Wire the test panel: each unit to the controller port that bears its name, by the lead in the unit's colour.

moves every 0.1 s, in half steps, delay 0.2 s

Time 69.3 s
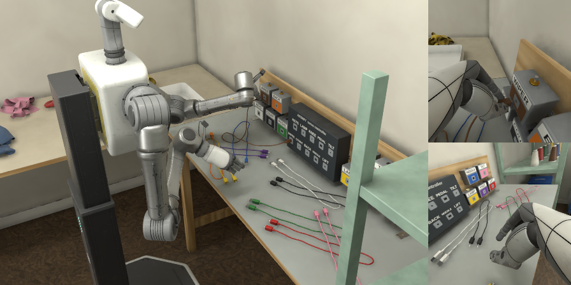C531 R510748619553570547566500425012t515531634i517570636m507547580r489544571e443754542 L539734733554579529547500412001t517461634i517437636m507451568r489453560e445729703

L505498503t503476491i504524491
L505500503t503472488i505527488
Lt504469487i504532485
L502500500500502500500t505467484i501536481
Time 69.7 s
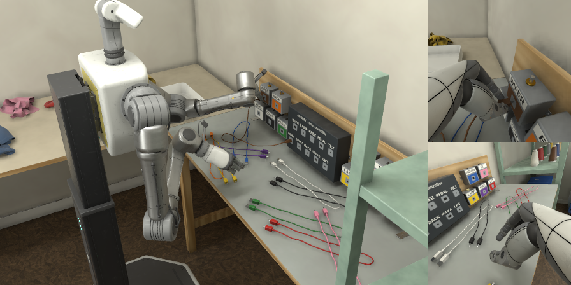C531 R510748619554570547566500425012t515531634i517570636m507547580r489544571e443754542 L540733734554579529547500412000t517460634i523437637m507451568r489453560e445729703

Lt506463482i506538479
Lt506462480i508539477
L500500502t506461479i508540477
L505500503t506460479
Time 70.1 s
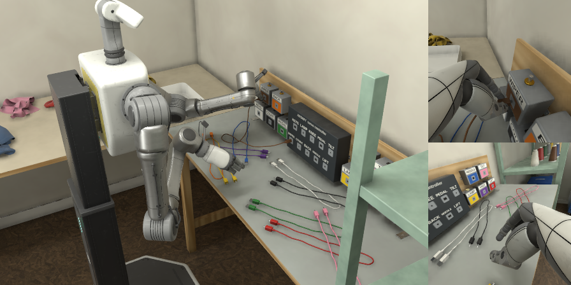C531 R510748619554570547566500425012t515531634i517570636m507547580r489544571e443754542 L540733734554579528546500411000t517460634i517437636m507451568r489453560e445729704

L509500503t506460479
L509502505t506461479
L507504507t506461479
L507504503t506461479
